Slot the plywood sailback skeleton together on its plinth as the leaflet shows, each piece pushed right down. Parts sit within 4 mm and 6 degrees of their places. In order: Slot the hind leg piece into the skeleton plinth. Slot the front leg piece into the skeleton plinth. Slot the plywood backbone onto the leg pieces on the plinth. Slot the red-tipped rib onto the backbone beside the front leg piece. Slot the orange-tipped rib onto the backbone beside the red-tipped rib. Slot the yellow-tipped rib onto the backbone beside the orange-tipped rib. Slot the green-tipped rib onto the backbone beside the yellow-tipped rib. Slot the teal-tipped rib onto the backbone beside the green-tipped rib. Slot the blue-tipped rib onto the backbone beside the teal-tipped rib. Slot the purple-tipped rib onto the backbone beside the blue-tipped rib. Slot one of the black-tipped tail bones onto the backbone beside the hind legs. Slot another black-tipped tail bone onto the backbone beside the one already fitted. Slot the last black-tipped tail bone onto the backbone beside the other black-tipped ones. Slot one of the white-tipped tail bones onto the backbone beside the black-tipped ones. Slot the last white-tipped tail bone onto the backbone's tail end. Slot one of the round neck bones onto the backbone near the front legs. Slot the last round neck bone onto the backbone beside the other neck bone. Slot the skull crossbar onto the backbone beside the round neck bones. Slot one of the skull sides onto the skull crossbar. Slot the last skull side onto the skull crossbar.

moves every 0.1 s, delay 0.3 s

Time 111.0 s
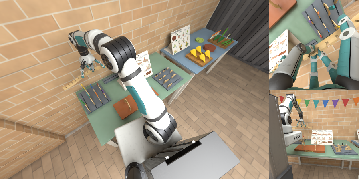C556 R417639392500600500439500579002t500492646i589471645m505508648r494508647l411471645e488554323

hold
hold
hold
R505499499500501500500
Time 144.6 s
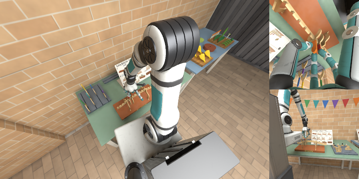C556 R493676359499600500419499442023t500480646i610464632m512516646r489516647l392465634e520533302

hold
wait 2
R502497499
R502494499
R501489499
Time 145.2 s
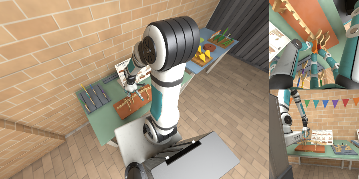C556 R493676359499600500419499442023t500480646i613463629m512516646r489516647l388464629e520533302

R501481500
R501475500
R501479500
R501487499
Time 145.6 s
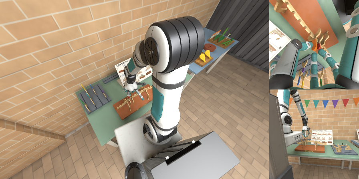C556 R494671359499600500419499442023t500480646i613463629m512516646r489516647l388464629e522532298

R501494500
hold
hold
hold
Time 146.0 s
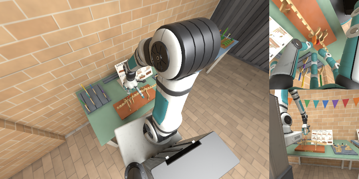C556 R493665359498600500419499442023t500480646i613463629m512516646r489516647l388464629e524531294

B504499500
B513498500
B520497500
B519497500
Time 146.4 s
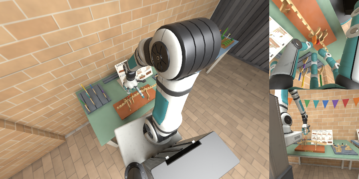C556 R493665360499600500419499442023t500480646i613463629m512516646r489516647l388464629e524531294

B510498500
hold
hold
hold
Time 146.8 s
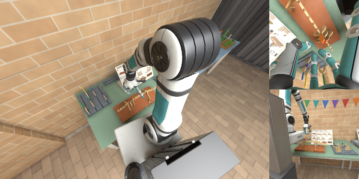C556 R494665359499600499419499442023t500480646i613463629m512516646r489516647l388464629e525531292

hold
hold
R501500500
hold
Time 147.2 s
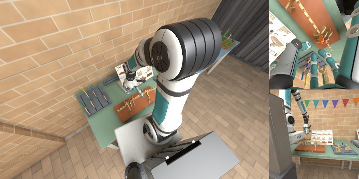C556 R493665360499600500419499442023t500480646i613463629m512516646r489516647l388464629e524531294

hold
R498498500
R492497501
R478496504
R464495507
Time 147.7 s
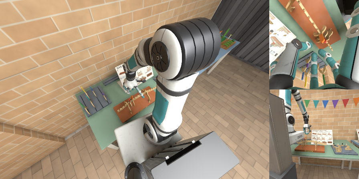C556 R493665360499600500419499442023t500480646i613463629m512516646r489516647l388464629e524531294

R449496509
R440497510500499500500
R436499511
R436500511
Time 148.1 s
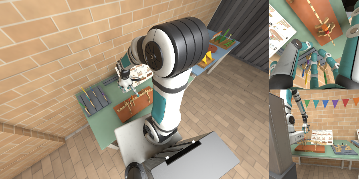C556 R478663362499600500419499442023t500480646i613463629m512516646r489516647l388464629e519532298

R436502511
R436504512
R436507511500499501500
R435509511
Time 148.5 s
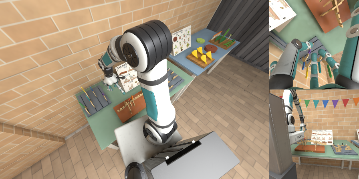C556 R450663367500600500419500441023t500480646i613463629m512516646r489516647l388464629e505539308

R435512511
R436514512
R436514512500499501500
R437513511
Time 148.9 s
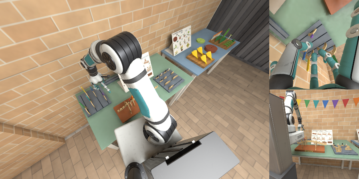C556 R421668372500600500420500441023t500480646i613463629m512516646r489516647l388464629e487551316

R443511510
R450509509501500501500
R460507508
R471505506
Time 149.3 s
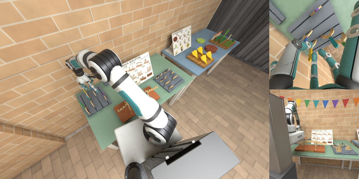C556 R394674377500600499420500440023t500480646i613463629m512516646r489516647l388464629e471571322

R483502504
R494501501
hold
hold
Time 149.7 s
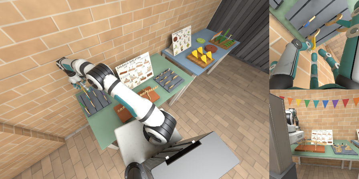C556 R380676379500600500420500440023t500480646i613463629m512516646r489516647l388464629e463588325

R501498500
hold
Rr500499500
R502504500500499500500t500503500m498497500r502496500
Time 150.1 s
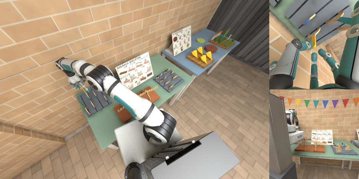C556 R380677380500600500420500440023t500480646i613463629m512516646r489516647l388464629e462588325

R501511501t500505500m497497500r503495500
R500514501m497496500
R501510500t500505500m497496500r504495499
R502505499t500505500m497496500r504495499
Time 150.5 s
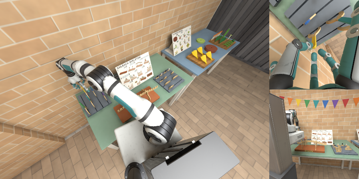C556 R379679380500600500421500439018t500483646i613463629m511514647r490513647l388464629e462590325

Rt500505500m497496500
Rt500505500m497496500r503496500
Rt500499500m496495500r500500499
Rm495494501r500500499
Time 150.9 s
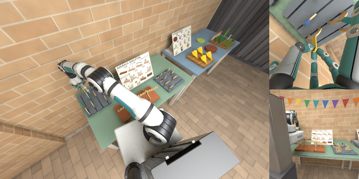C556 R379682380500600500421500439007t500489647i613463629m508510647r494509647l388464629e461592326

Rt500503498r502497498
R501497499t500510495i497501503m495494494r506493496l502501502
R501495499t500515493i494502505m493491490r509490494l506502505
R501491499t500516491i494502505m491489488r510488492
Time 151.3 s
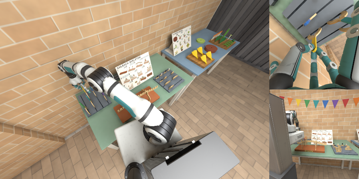C556 R379682380500600500421500439006t500488647i613463629m506507650r493508647l388464629e461592326

R502488500i494502505l506502505
R502488500i494502505r509488491l506502505
R502490499i494502505m491489491l506502505
R502492499i494502504l506502504
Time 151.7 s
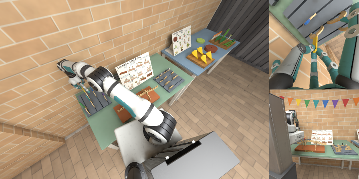C556 R379679380500600500421500439003t500491647i607465634m506508647r494507647l393466634e462590325

Ri494502504r510488491l506502504
Ri495502503m492489492l507502504
Ri495502503l507502504
hold
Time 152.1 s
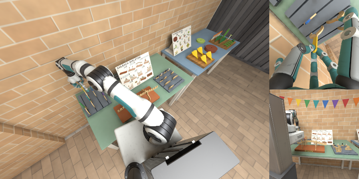C556 R379677380500600500421500439003t500491647i599468640m506508647r494507647l401468640e462589325

Ri496501502m491490492r510487490l505501502
hold
R502498499i497501501l503501501
Ri497501501
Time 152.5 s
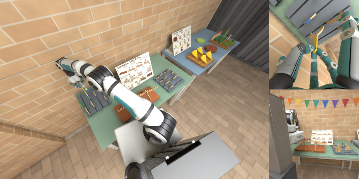C556 R379677380500600500421500439003t500491647i594470643m506508647r494507647l409470644e462589325

Ri497501501m492491493
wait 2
R502494498
R504486497r511487489
R507469495
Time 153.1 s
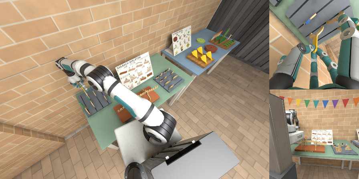C556 R379677380500600500421500439003t500491647i590471645m506508647r494507647l411471645e462589325

R509453493
R511441491
R515439491
R523446493
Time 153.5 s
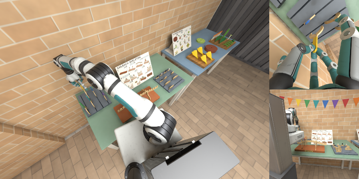C556 R381665378500600500421500439003t500491647i589471645m506508647r495507647l411471645e465580323

R533458495t501514492m492492494r511486489
R546475499
R557489502500500500500
R563496503501501500500t501514491m491489491
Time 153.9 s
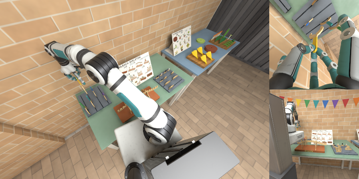C556 R391642375499600500421500439003t500491647i589471645m506508647r495507647l411471645e474563318

R566497503
R567498503501500500500
R567499504
R567499504500501500500
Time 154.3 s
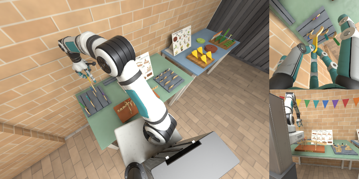C556 R416640377499600501420500440003t500491647i589471645m506508647r495507647l411471645e491546313

R567498503501501500500
R567498503
R567498503
R567499504501500500500
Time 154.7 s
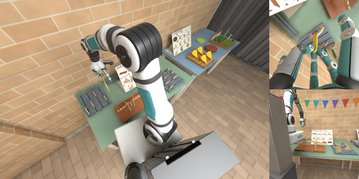C556 R445640378497600502420499440003t500491647i589471645m506508647r495507647l411471645e508537306

R566499502501501500500t501514491r511485488
R562498493501501500500
R556498481
R548499466502501500500
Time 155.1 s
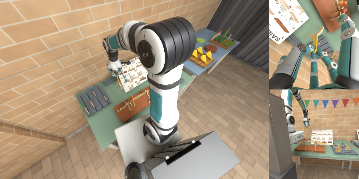C556 R473640380496600504419499441003t500491647i589471645m506508647r495507647l411471645e520532298

R541501454
R533510455501501500500t501514492
R525522463501501500500
R514535478
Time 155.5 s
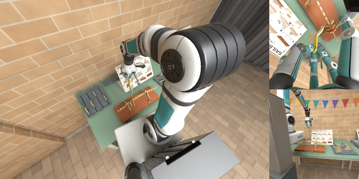C556 R494640367495600506419500442003t500491647i589471645m506507647r494507647l411471645e531529279

R505543491
R501535499
R501521500t501514492m490490492r511484488
R501508500t501514492
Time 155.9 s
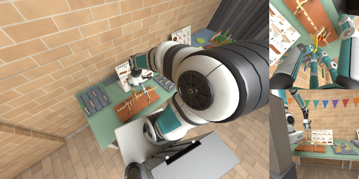C556 R501654356495600507418500442003t500491647i589471645m506507647r494507647l411471645e532529277

Rt501514492
Rt501514491
hold
hold
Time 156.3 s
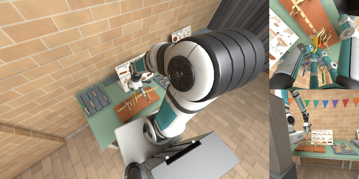C556 R501659356496600507418500442003t500490647i589471645m506507647r494507647l411471645e530529281

hold
R500500500
hold
R500500501
hold
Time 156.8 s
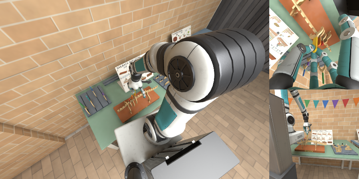C556 R501659356496600507418500442003t500490647i589471645m506507647r494507647l411471645e530529281

R501500500t501514492r510484487
hold
R501500499500499500500
R501501499500498499500
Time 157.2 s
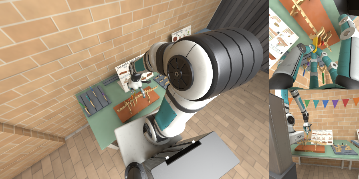C556 R500660356496600507418500442003t500490647i589471645m506507647r494507647l411471645e530529281

R502501499501498499500
hold
R501501500
R501503500
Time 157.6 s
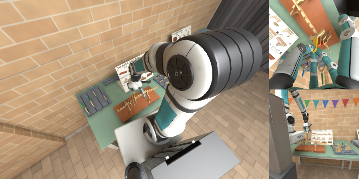C556 R501660356496600507420502441002t500490647i589471645m505507647r494506646l411471645e530529281

R501505500
R501506500
R501499500
Rt501515491m492491493
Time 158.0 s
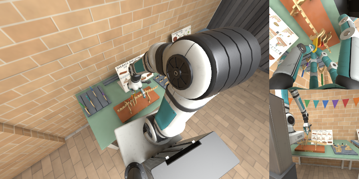C556 R501661356496600508420502440002t500490647i589471645m505507647r494506646l411471645e530529282

hold
R501500500
hold
hold
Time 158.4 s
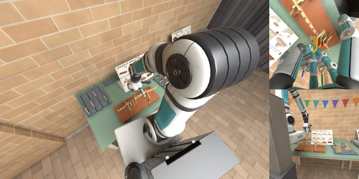C556 R501661356496600508420502440002t500490647i589471645m505507647r494506646l411471645e530529282

hold
R501499500
R501498500
R501497500
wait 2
R501499500
hold
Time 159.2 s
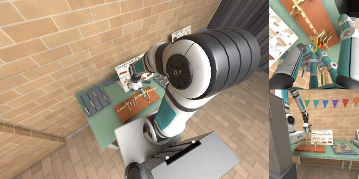C556 R501661356496600508420502440002t500490647i589471645m505507647r494506646l411471645e530529282

hold
R501498500
R501496500
R500495499500499498500
R500496499501497496500
R500499500502497495500m493491493
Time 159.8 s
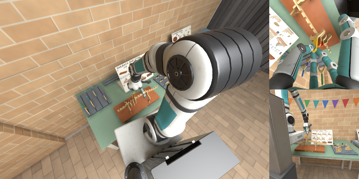C556 R501660356496600508420502440002t500490647i589471645m505507647r494506646l411471645e530529281

R500501500502497496500
hold
hold
hold
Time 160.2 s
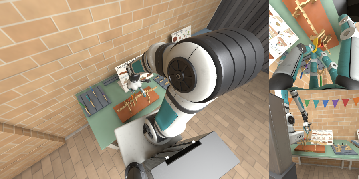C556 R501659356502599510423508437002t500490647i589471645m505507647r494506646l411471645e530529281

hold
hold
R501500499
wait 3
R501500500500500499500
hold
R501501500
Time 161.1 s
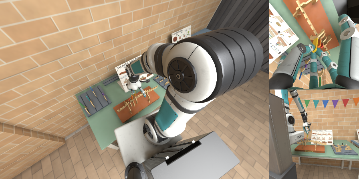C556 R501660356503599510423508437002t500490647i589471645m505507647r494506646l411471645e530529281

R501501500
R501502500
R501503500
R501505500
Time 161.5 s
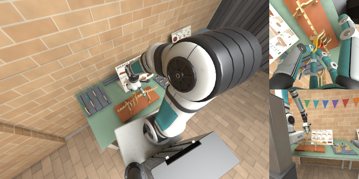C556 R501660356504599510423509437002t500490647i589471645m505507647r494506646l411471645e530529281

R501505500
R501505499t499516490m494491493r510485488
R501505499
R501505500
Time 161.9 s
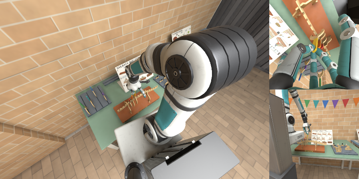C556 R501662356504599510423509437002t500490647i589471645m505507647r494506646l411471645e529529283

R501505500
R501505500
R501505500
R501505500
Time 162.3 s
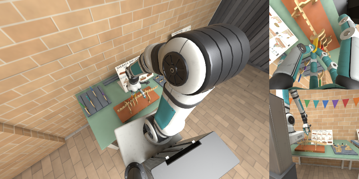C556 R501664356504599510423509437002t500490647i589471645m506507647r494506646l411471645e528529285

R501499500
hold
R501500500
hold
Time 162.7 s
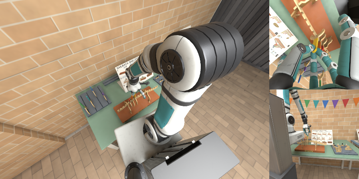C556 R500666356504599510423509437002t500490647i589471645m506507646r494506646l411471645e528530286

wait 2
R501499500
R501498500
R501497500
R501497500
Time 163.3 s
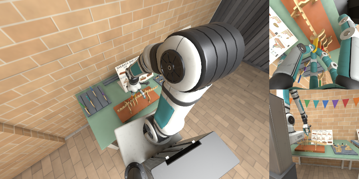C556 R501665356504599510423509437002t500490647i589471645m506507646r494506646l411471645e528530286

Rt499516490m494491495r510485489
hold
R501499500
hold
